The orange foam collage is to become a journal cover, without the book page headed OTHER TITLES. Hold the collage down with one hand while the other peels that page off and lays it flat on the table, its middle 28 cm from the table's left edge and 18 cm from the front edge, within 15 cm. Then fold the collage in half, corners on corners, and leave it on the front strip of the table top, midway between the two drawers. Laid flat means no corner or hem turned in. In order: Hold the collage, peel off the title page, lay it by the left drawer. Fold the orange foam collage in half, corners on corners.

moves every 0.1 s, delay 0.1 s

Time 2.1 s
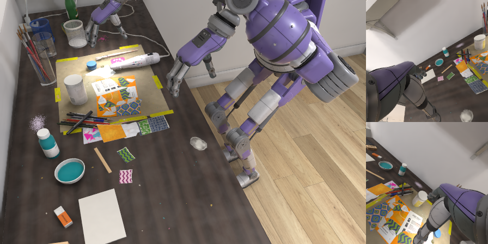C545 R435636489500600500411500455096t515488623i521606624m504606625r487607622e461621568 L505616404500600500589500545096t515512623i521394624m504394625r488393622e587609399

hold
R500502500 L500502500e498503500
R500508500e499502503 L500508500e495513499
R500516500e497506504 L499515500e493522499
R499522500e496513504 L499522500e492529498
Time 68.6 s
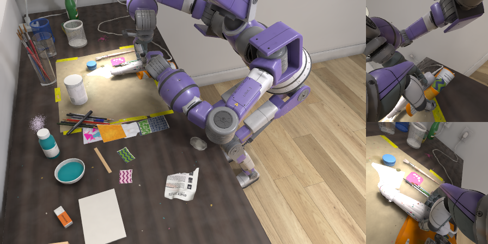C545 R457681519508597479465523591039t515519624i521572625m504573625r488572622e459626579 L473682507487591540513541410031t515485624i515421625m506456574r490460566e528666414

L500500500
L501494499
L501487497499500499500
L501479495498500499500
L502473493498500499500
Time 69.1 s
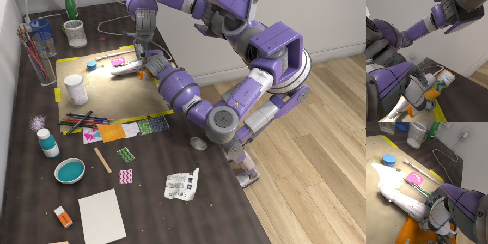C545 R457681519508597479465523591039t515519624i521572625m504573625r488572622e459626579 L473678506487591539514540409031t515485624i515421625m506456574r490460566e528663413

R500501500 L504468487498499499500e502476493
L505465479497497499500
L507467471496493498500
L508473466496490496500
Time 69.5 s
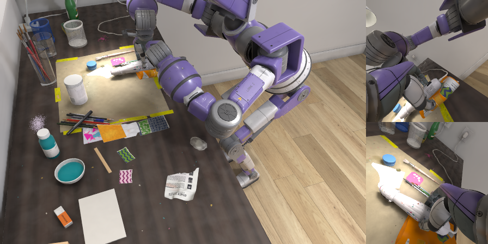C545 R457681519508597479465523591039t515519624i521572625m504573625r488572622e459626579 L475665499488593535517536408031t515485624i515421625m506456574r490460566e531653409

L509476464496489495500
L508478464496489495500
L507481467496490496500e522482488
Ri500490498r500497500 L506484473497492497500e518485491
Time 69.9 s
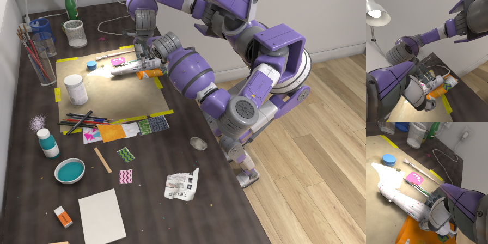C545 R457681519508597479465523591039t515519624i521572625m504573625r488572622e459626579 L478655484488595527534530411031t515485624i515421625m506456574r490460566e540646403

L504487479498494498500e515489493
L503491486498495498500e509493496
L502495492
hold
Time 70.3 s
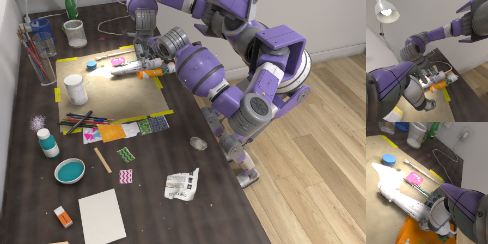C545 R457681519508597479465523591039t515519624i521572625m504573625r488573622e459626579 L480650476489597523542526413031t515485624i515421625m506456574r490460566e545642401

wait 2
R500500500t500510498i500495499m500497499r500498500
Rt500499500i500499500m500499500r500499500
Ri500501500m500501500r500501500
Rt500499500i500502500m500502500r500502500
Rt500499500i500503500m500503500r500503500
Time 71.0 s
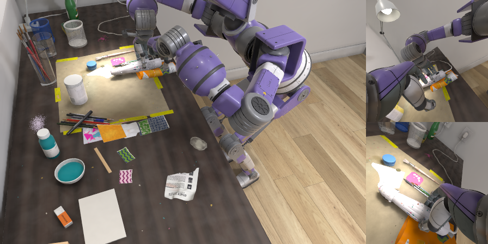C545 R457681519508597479465523591042t515517624i521574625m504574626r487573622e459626579 L480650475489597523542525413031t515485624i515421625m506456574r490460566e545642401

Rt500498500i500503500m500503500r500503500
Rt500493500i500508500m500508500r500510499
Rt500493500i500508500m500508500r500510499
Rr500507499
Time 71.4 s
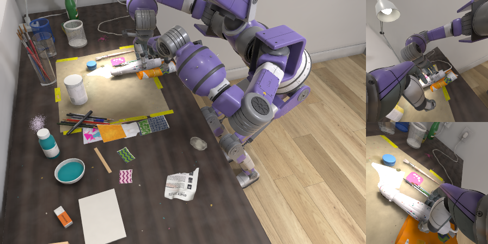C545 R457681519508597479465523591053t515512624i521580625m504581626r487581622e459626579 L480650475489597523542525413031t515485624i515421625m506456574r490460566e545642401

Rr500502500
hold
hold
R500497500
R500492500
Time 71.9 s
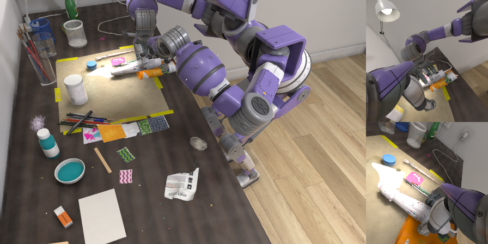C545 R457681519508597479465523591060t515509624i521584625m504584625r487585622e459626579 L480650475489597523542525413031t515485624i515421625m506456574r490460566e545642401

R500485500
R500477500
R497471503499498499500
R494468509498495498500e509486515
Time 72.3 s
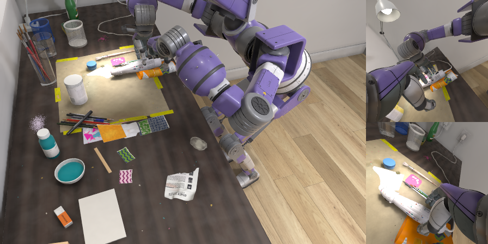C545 R457673519508597479465523591060t515509624i521584625m504584625r487585622e460623580 L480650475489597523542525413031t515485624i515421625m506456574r490460566e545642401

R490468516496492497500e514484524
R488469520495489497500e516487529
R487471521494488497500e515494529
R488475519494489497500e513498525
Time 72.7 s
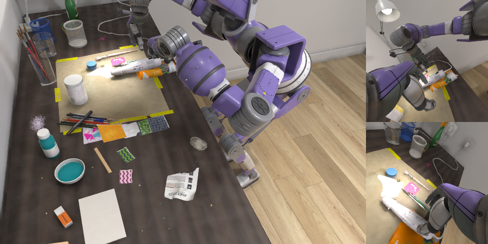C545 R453660526515595474455530584060t515509624i521584625m504584625r487585622e466618591 L480650475489597523542525413031t515485624i515421625m506456574r490460566e545642401

R490480515495491497500e511498519
R493485512497493498500e508498513
R496491507498496499500
R498496503
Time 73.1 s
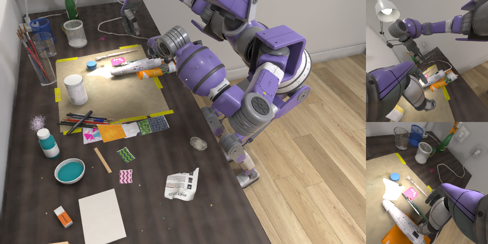C545 R450652532522593470446537576060t515509624i521584625m504584625r487585622e470617597 L480650475489597523542525413031t515485624i515421625m506456574r490460566e545642401

hold
hold
hold
hold
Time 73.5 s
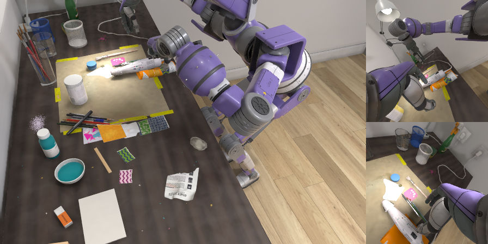C545 R449651532522593470446538575060t515509624i521584625m504584625r487585622e470618597 L480650475489597523542525413031t515485624i515421625m506456574r490460566e545642401

hold
hold
hold
hold
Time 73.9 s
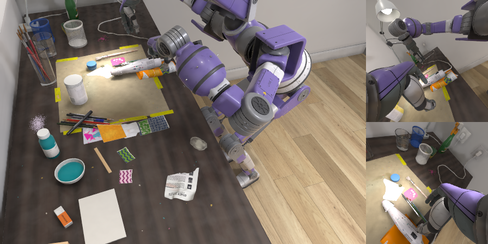C545 R449651532522593470446538575060t515509624i521584625m504584625r487585622e470617597 L480650475489597523542525413031t515485624i515421625m506456574r490460566e545642401

hold
hold
hold
hold
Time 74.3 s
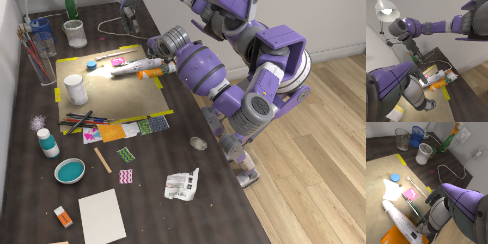C545 R449651532522593470446538575060t515509624i521584625m504584625r487585622e470617597 L480650475489597523542525413031t515485624i515421625m506456574r490460566e545642401

done
